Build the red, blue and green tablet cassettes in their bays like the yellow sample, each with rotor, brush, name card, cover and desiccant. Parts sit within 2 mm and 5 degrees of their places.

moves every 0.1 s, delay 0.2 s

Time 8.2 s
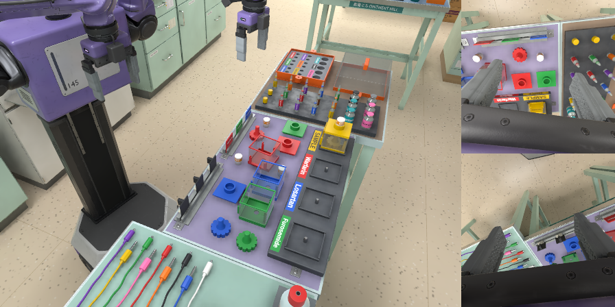C542 R431605422500600500564500577094e358548380 L517611484500600500564500577094e436536492

hold
R500498500 L500498500
R500492500e500492500 L500492500e500492500
R500483500e500483500 L500483500e500483500
R500473500e500474500 L500473500e500474500
R500466500e499469501 L499465500e499469501
R500464500e499468501 L499464500e499468501
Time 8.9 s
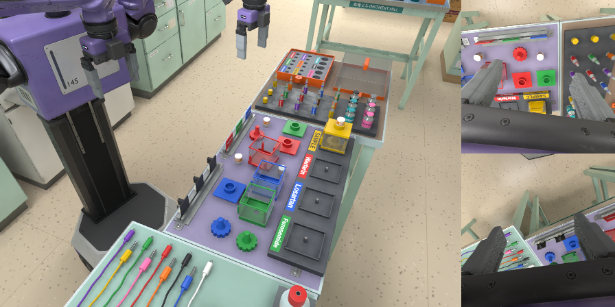C542 R431601422500600500564500577094e358544380 L517607484500600500564500577094e436532492

R500464500e499468501 L500464500e499468502
R500467500e500469501 L500467500e500469501
R500470500e500470500 L500470500e500470500
R500471500e500470500 L500471500e500470500
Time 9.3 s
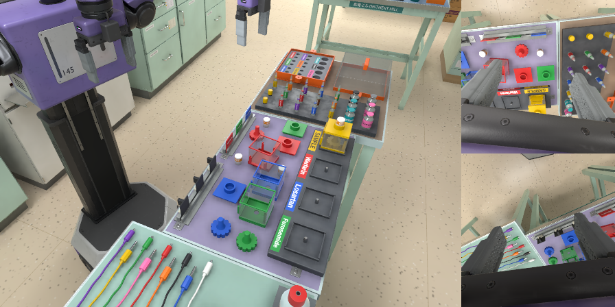C542 R431590422500600500564500577094e358535381 L517596484500600500564500577094e436523492

R499471501e500470500 L500471500e500470499
R499470500e500470500 L500471500e500470500
R499473500e500471499 L500474500e501471499
R500480500e501475498 L500480500e501475498
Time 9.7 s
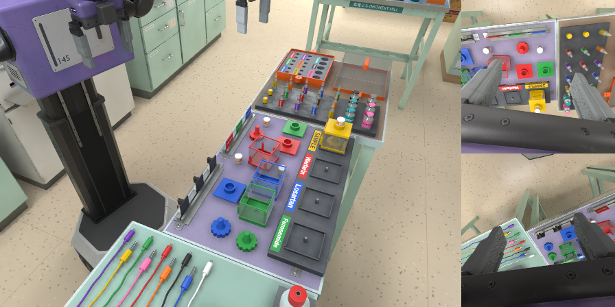C542 R431582422500600500564500577094e358526381 L517588484500600500564500577094e436514492

hold
hold
hold
hold
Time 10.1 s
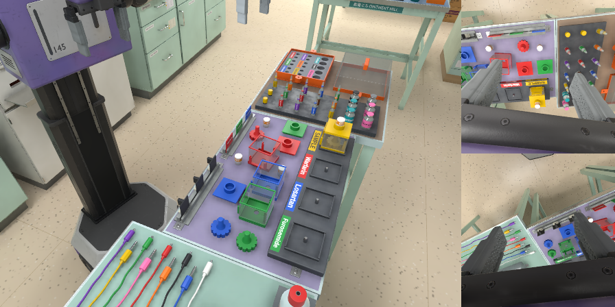C542 R431577422500600500564500577094e358520380 L517583484500600500564500577094e436508492

hold
hold
B500500495
B500500486
B500500473
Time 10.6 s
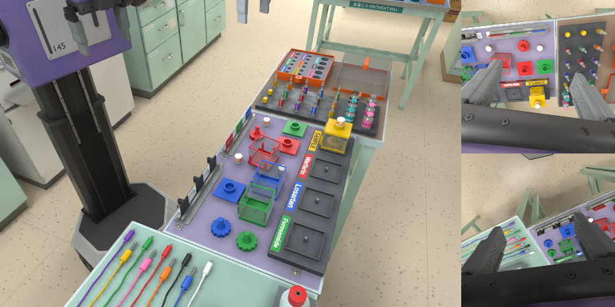C542 R431577422500600500564500577094e358520380 L517583484500600500564500577094e436508492

B500500461
L499499498 B500500450
R498500498 B500500440
L499500498 B500500432
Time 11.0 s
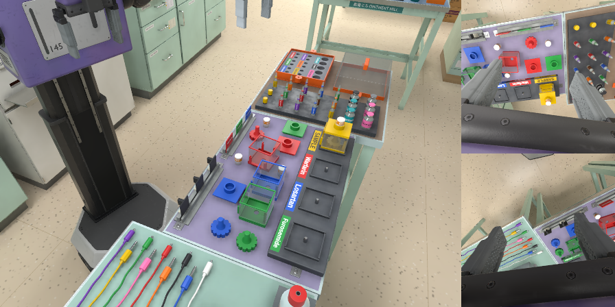C542 R425577416500600500571500570094e348520382 L516583470500600500571500570094e436508485

B500500425
L499500499 B500500419
B500500415
L499499499 B500500413
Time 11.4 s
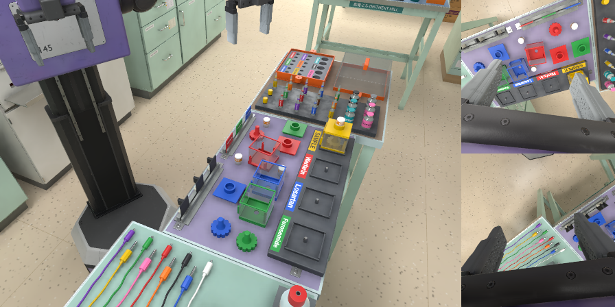C542 R409577407500600500584500555094e327520388 L510583441500600500584500555094e434508472

B500500413
R499499501 B500500415
B500500418
B500500423
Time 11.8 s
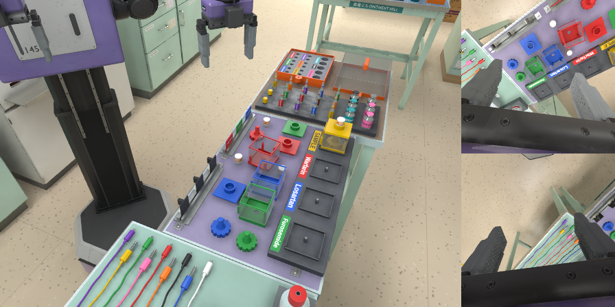C542 R389577400500600500594500533094e305520401 L494583409500600500594500533094e429508457

B500500429
B500500437
R501500500 L501500501 B500500446
B500500456
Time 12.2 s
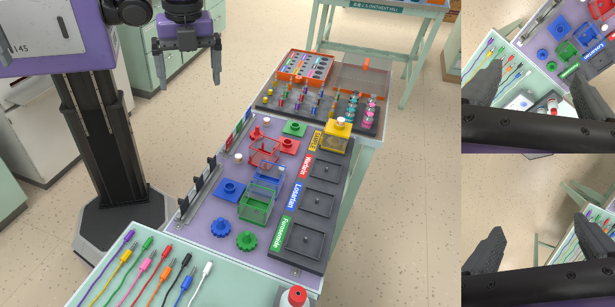C542 R370577398500600500599500514094e289520416 L476583386500600500599500514094e421508446

L502500502 B500500468
B500500480
R502500500 B501500492
L502500501 B507500499
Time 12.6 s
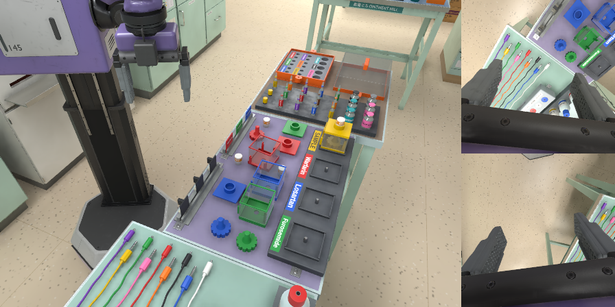C542 R362577398500600500600500504094e282520425 L466583376500600500600500504094e417508442

R502500500 B518500501
B532500501
B544500500
B555500501
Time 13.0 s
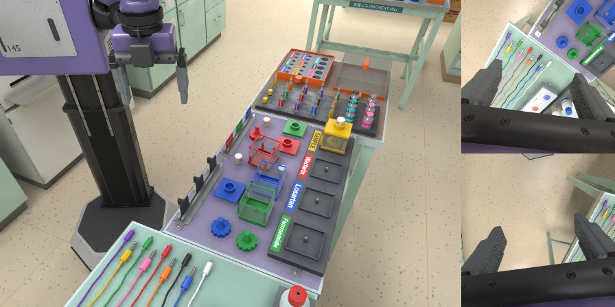C542 R362576394500600499600500504094e282520419 L466582372500600499600500504094e417508436

B563500500
B568500501
B570500500
B570500500
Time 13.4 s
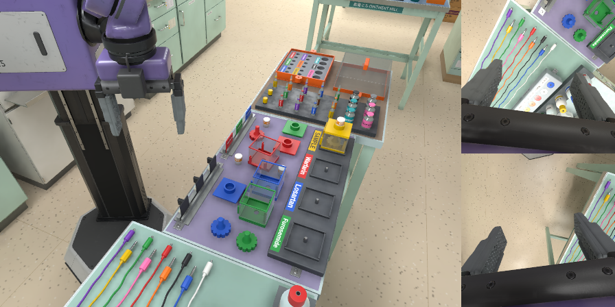C542 R363577369500600500600500504094e283520395 L467583347500600500600500504094e418508412

B568500500
B563500500
B555500501
B544500500
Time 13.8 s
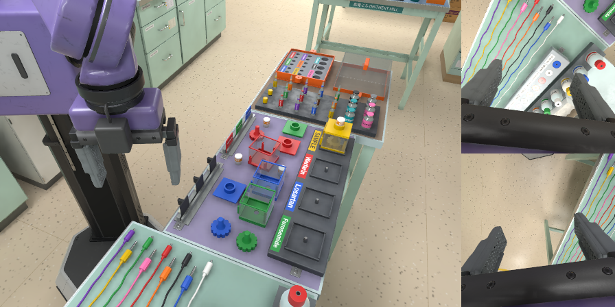C542 R364577341500600500600500504094e285520368 L468583319500600500600500504094e420508385

B532500500
B520500500
B508500502
B501500510
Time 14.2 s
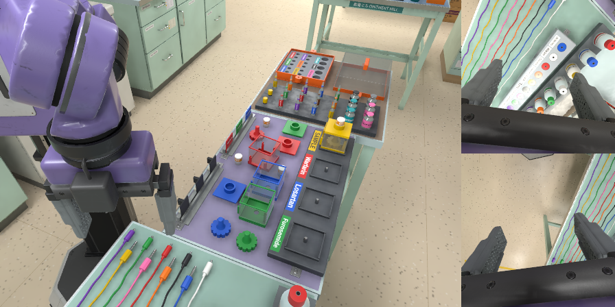C542 R365577327500600500600500504094e285520354 L469583305500600500600500504094e420508371

B499500522
R501499502 L501499503 B500500537
B500500550
L503502499 B500500562
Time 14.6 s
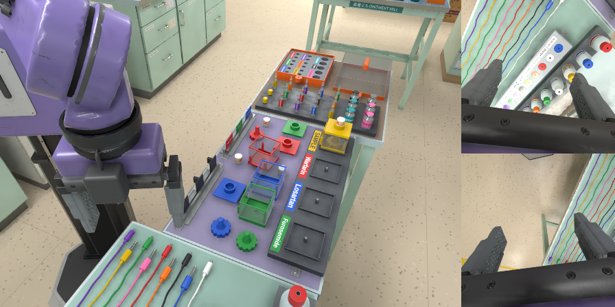C542 R369577327500600500600500509094e289520349 L474582311500600500600500509094e422508373

B500500571
L502500502 B500500578
R501499502 L501499503 B500500582
B500500584
